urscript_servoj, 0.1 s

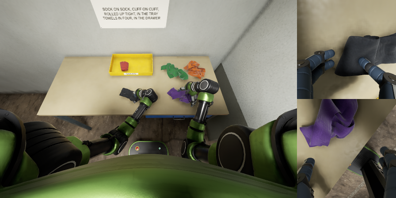R joints 16 -1 122 31 -94 136, 466 -275 973, 0 0 -100, -79 -61 0, 126, tips 0 -75 145, 12 74 147, -12 74 146. L joints -34 7 86 -56 -89 -95, 518 86 849, 17 22 -96, 58 76 28, 47, tips 0 32 146, 12 -32 147, -12 -32 146. Torso joints 688. Base. Head 0 63. Camera 96 -1 1674, 45 0 -89, 0 -100 0
servoj([0.2856, -0.0239, 2.1323, 0.5456, -1.6369, 2.3724]) # right
rq_move(0) # right
set_thumb([0.000, -0.075, 0.145]) # right
set_index([0.012, 0.074, 0.147]) # right
set_middle([-0.012, 0.074, 0.146]) # right
servoj([-0.5855, 0.1280, 1.5000, -0.9748, -1.5471, -1.6558]) # left
rq_move(160) # left
set_thumb([0.000, 0.032, 0.146]) # left
set_index([0.012, -0.032, 0.147]) # left
set_middle([-0.012, -0.032, 0.146]) # left
set_torso([0.688])
set_base([0.000, 0.000, 0.0000])
set_head([0.0002, 1.0996])

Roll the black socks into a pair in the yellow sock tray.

set_thumb([0.000, -0.075, 0.146]) # right
servoj([-0.5868, 0.1272, 1.4932, -0.9769, -1.5425, -1.6489]) # left
set_thumb([0.000, 0.032, 0.145]) # left
set_index([0.012, -0.031, 0.146]) # left
set_base([0.000, 0.000, -0.0001])
set_head([0.0013, 1.0991])
